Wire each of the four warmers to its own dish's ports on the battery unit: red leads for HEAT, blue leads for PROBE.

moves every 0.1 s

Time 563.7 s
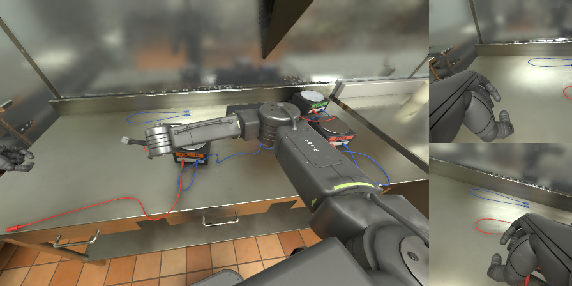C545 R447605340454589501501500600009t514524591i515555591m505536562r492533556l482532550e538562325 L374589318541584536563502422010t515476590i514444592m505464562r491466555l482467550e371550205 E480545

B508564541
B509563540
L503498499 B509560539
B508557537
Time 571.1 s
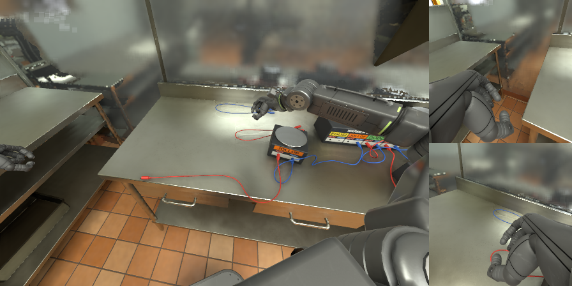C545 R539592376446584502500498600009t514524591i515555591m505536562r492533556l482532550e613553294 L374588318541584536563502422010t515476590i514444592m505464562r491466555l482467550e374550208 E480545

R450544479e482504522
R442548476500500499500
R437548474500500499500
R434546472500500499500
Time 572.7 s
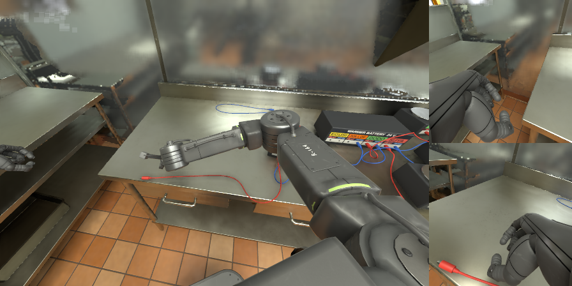C545 R449622341454589501502500600009t514524591i515555591m505536562r492533556l482532550e547568325 L375589318541584536563502422010t515476590i514444592m505464562r491466555l482467550e375550208 E480545

R443523475
R463528483
R481528491501500500500
R494521496
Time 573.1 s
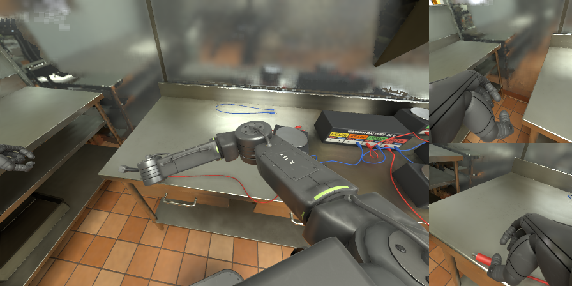C545 R437631336454589501503500600009t514524591i515555591m505536562r492533556l482532550e531574321 L375589318541584536563502422010t515476590i514444592m505464562r491466555l482467550e375550208 E480545

R500512499
R501505500500500500500
hold
hold
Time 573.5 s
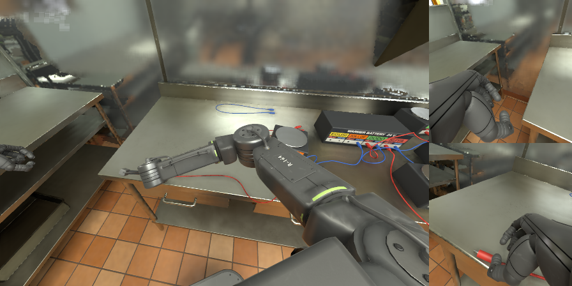C545 R436633336454589501502500600009t514524591i515555591m505536562r492533556l482532550e529576320 L375588318541584536563502422010t515476590i514444592m505464562r491466555l482467550e375550208 E480545

hold
R502499499
hold
R500502499
R496508498500499500500e493501497
R493514497
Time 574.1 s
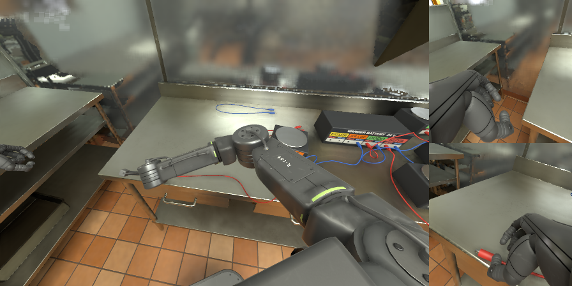C545 R435634336455589501502500600009t514524591i515555591m505536562r492533556l482532550e529577320 L375588318541584536563502422010t515476590i514444592m505464562r491466555l482467550e375550208 E480545

R493518497
R496519498
R499518499
R501513499
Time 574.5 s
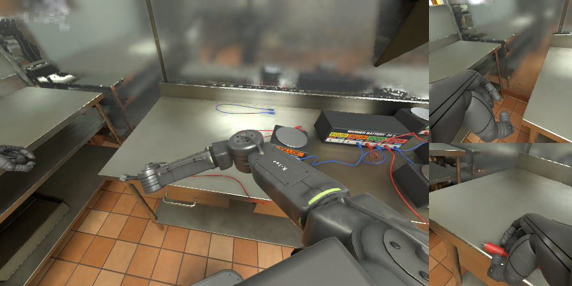C545 R434640336455589501502500600009t514524591i515555591m505536562r492533556l482532550e526579318 L375589318541584536563502422010t515476590i514444592m505464562r491466555l482467550e375550208 E480545

hold
hold
hold
Ri500501500
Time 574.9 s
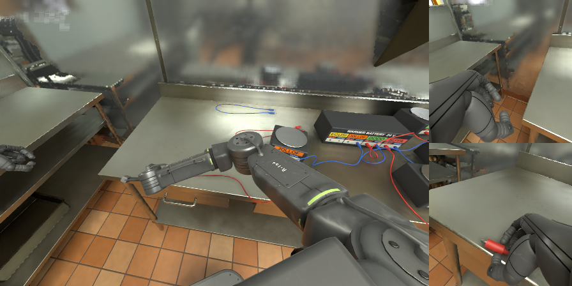C545 R434642336454589501502500600009t515524590i515555591m505536562r492533556l482532550e526581318 L375589318541584536563502422010t515476590i514444592m505464562r491466555l482467550e375550208 E480545

hold
Ri500501501
Rt499503501i500497501
Rt499505501i500496501
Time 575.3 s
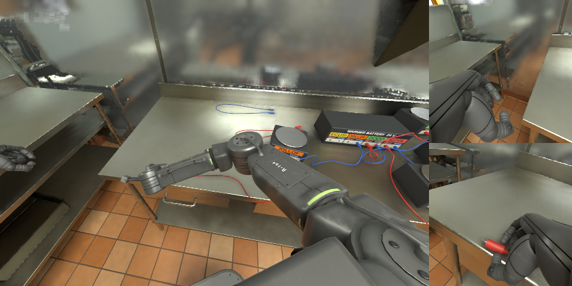C545 R434641336454589501502500600008t515525591i515554592m505536562r492533556l482532550e526581318 L375589318541584536563502422010t515476590i514444592m505464562r491466555l482467550e375550209 E480545

R501500500i500495500
Rt500503500i501495500
Ri501495500
Rt500499499i501498499l500500499
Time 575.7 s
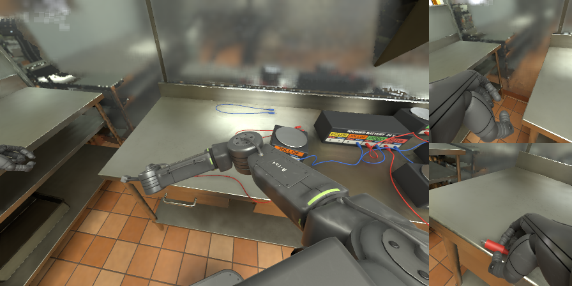C545 R434641336454589501502500600003t515527591i515550592m505536562r492533556l482532550e526581318 L375589318541584536563502422010t515476590i514444592m505464562r491466555l482467550e375550209 E480545

Rt500502497i501496497m500500498r500500498l500500498
Rt500506496i501494496m500500497
Rt500508497i501492496r500500497l501500498
R501499499t500505499i500495498m500500497l501500498
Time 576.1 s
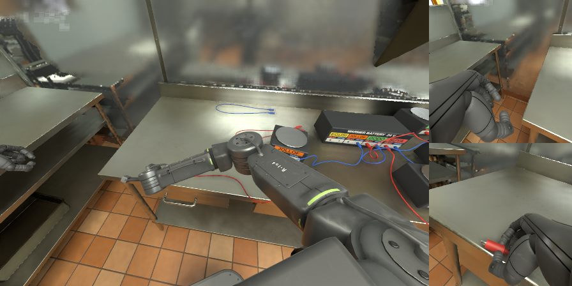C545 R434642335455589501502500600002t515528589i516548591m505536559r492533553l483532548e526581318 L375589318541584536563502422010t515476590i514444592m505464562r491466555l482467550e375550208 E480545

R501498499t500502500i500497500m500500497r500500498
R501496499i500497499r500500498l500500498
R501492499t500503499m500500497r500500498l500500498
R501485500
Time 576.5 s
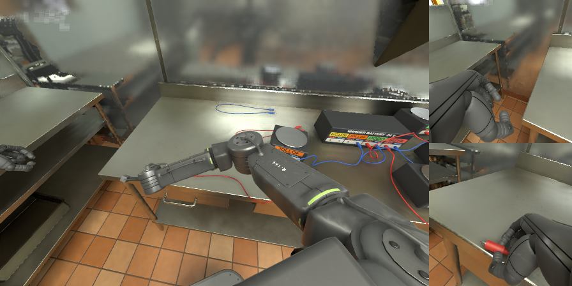C545 R434640335455589501502500600003t515527590i515549591m505536556r492533551l483533546e526580318 L375589318541584536563502422010t515476590i514444592m505464562r491466555l482467550e375550208 E480545

R501478500
R502472499m500501499r499501499l500501499e502483506
R502470499
R501477499
